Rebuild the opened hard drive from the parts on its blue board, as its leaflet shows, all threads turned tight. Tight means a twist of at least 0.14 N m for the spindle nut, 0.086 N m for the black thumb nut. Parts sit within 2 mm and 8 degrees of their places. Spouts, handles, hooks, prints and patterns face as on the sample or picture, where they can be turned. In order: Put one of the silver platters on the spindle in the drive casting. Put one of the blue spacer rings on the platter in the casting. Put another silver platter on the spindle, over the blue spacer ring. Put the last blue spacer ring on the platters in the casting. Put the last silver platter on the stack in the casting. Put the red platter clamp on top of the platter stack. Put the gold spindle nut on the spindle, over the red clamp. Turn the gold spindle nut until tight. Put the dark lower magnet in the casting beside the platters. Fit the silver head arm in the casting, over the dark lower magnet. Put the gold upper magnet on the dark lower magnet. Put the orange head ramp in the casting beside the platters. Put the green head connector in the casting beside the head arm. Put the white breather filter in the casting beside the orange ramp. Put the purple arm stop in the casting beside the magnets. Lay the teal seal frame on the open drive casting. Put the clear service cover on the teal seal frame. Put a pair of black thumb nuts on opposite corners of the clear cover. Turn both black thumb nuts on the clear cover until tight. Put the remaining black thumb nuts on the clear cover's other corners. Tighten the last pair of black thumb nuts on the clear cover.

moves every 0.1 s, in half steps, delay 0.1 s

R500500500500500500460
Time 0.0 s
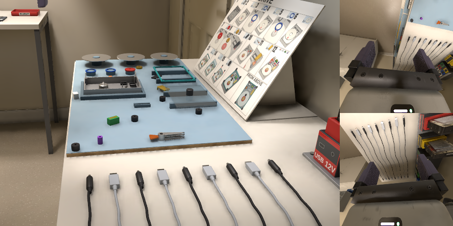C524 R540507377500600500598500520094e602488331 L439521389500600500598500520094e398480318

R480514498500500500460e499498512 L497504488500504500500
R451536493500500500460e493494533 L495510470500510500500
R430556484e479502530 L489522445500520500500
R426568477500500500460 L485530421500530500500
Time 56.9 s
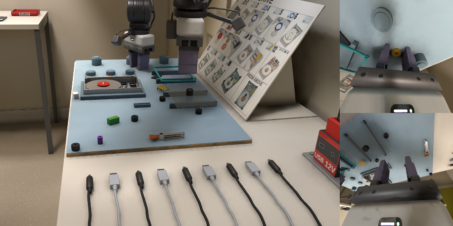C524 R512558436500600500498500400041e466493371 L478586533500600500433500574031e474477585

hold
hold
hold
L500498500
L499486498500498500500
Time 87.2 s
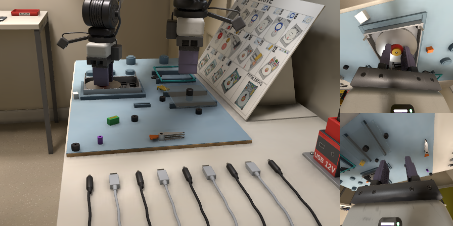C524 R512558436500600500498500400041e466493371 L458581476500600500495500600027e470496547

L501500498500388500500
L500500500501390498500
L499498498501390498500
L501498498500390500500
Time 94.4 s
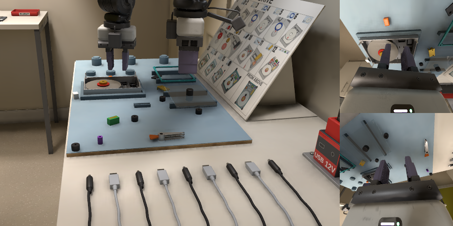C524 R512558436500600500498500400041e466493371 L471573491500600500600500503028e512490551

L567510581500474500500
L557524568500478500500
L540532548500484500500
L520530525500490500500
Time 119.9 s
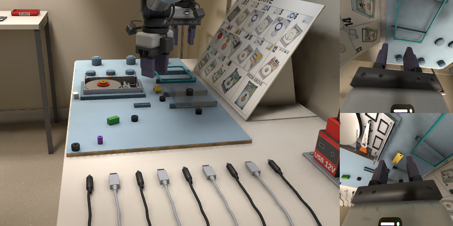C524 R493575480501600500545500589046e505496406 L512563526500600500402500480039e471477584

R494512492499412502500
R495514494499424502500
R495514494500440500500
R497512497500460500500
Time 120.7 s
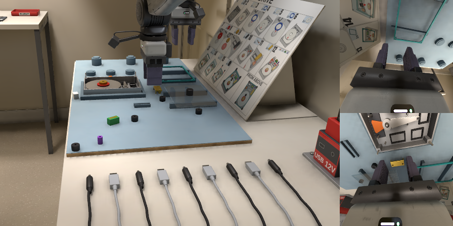C524 R491579478500600500479500598046e514493411 L512563526500600500402500480039e471477584

R498516499499500502500
R498530499
R499528502
R501518502
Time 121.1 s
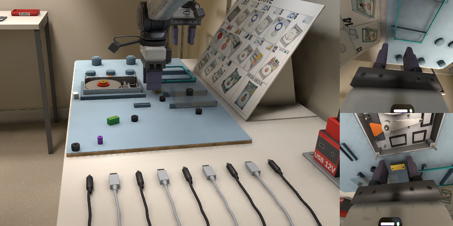C524 R491584478500600500479500598046e512494412 L512563526500600500402500480039e472477584

hold
hold
hold
R501500498
hold
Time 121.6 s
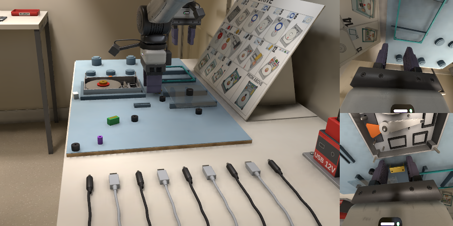C524 R491585478500600500479500598046e511494413 L512563526500600500402500480039e471477584

hold
R500500500500500500460
R500500500500500500460
R500500500500500500460
R500500500500500500460
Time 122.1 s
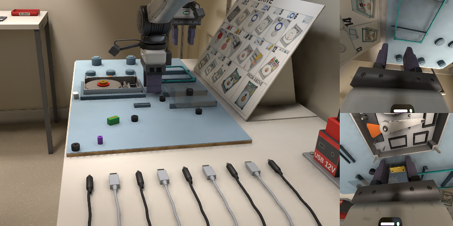C524 R491585478500600500479500598036e511494413 L512563526500600500402500480039e471477584

hold
hold
R500492500
R498476499500502500500
R494458498500518500500
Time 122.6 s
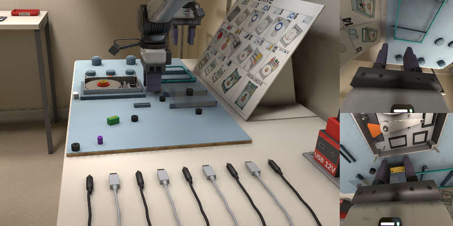C524 R491582478500600500480500598035e512493412 L512563526500600500402500480039e471477584

R484444497500544500500
R473446494500568500500
R465458491500584500500
R462474488500594500500
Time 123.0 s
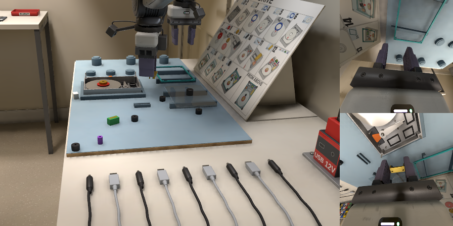C524 R486572477499600500525500597035e506496403 L512563526500600500402500480039e472477584

R462486488498596499500
R463496491498596499500e422516476
R463506491500596500500e420512482
R467516492501588498500
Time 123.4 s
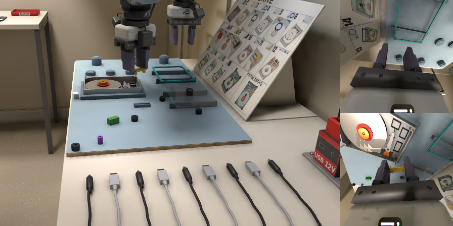C524 R478570475499600500582500557035e489499397 L512563526500600500402500480039e471477584

R471526491500572500500
R481530494500550500500
R490528497500526500500
R496518499500510500500
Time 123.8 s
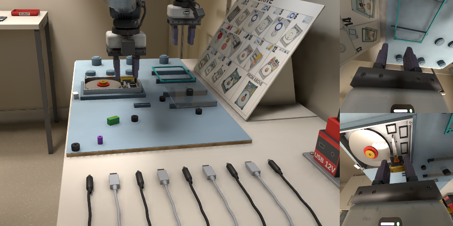C524 R474576473500600500598500521035e478500397 L512563526500600500402500480039e472477584

hold
hold
hold
R500504500
R500510500
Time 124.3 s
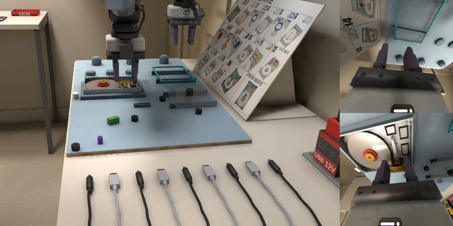C524 R474577473500600500598500520035e478500398 L512563526500600500402500480039e471477584

R499512502
R499510502
R499508502
R500510500
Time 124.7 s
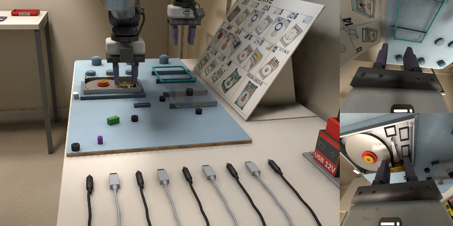C524 R474580473500600500598500520035e478500399 L512563526500600500402500480039e471477584

R500512500
R500510500
R500506500
hold
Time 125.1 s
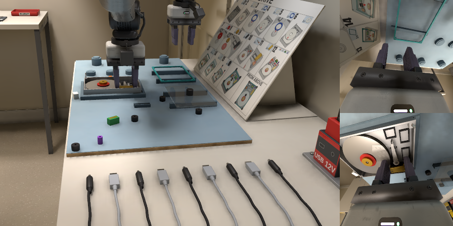C524 R474582473500600500598500520035e478500400 L512563526500600500402500480039e471477584

hold
hold
R500500500498500499510
R500500500498500499504
hold
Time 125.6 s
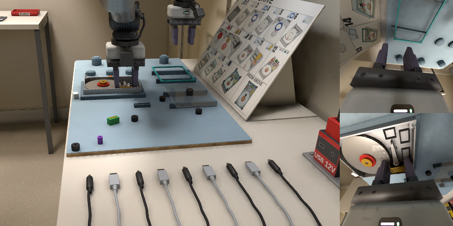C524 R474582473500600499598500520035e478500400 L512563526500600500402500480039e471477584

hold
hold
hold
hold
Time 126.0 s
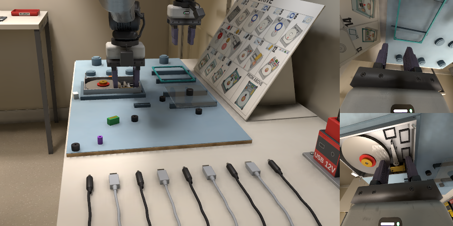C524 R474582473500600499598500520039e478500400 L512563526500600500402500480039e471477584

hold
R501484498 L488502492500510500485
R499468491500496500500 L471504485500522500500
R496464459500486500500 L450506472500538500500
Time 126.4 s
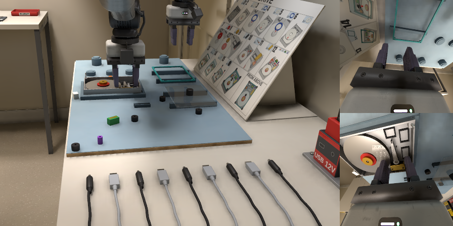C524 R474578473500600499598500521039e478500398 L510564524500600500401500487039e471477584

R494468423500476500500 L433508465500550500500
R495478392500470500500e528480396 L422512455500558500500
R493488379500464500500e531472390 L414514453500564500500
R494500375500462500500e528464394 L412514454500566500500
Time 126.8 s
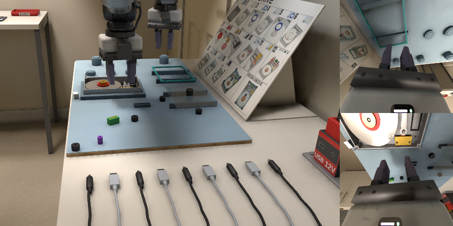C524 R473573452500600500591500541039e482496378 L494566516500600500404500529024e469479582

R491508378500464500500e523460405 L412516454500566500500
R494514398500468500500 L412518454500566500500
R495518421500474500500 L412518454500566500500
R496518451500484500500 L413522457500566500500
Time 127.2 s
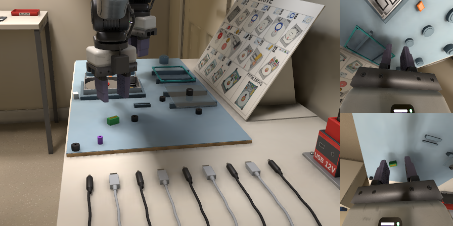C524 R471576430500600500579500562039e486489361 L475570506501600500430500571024e466483576

R497516474 L417526458499564502500
R500510492500498500500 L429528464499554502500
L446528471500542500500
L468524482500524500500
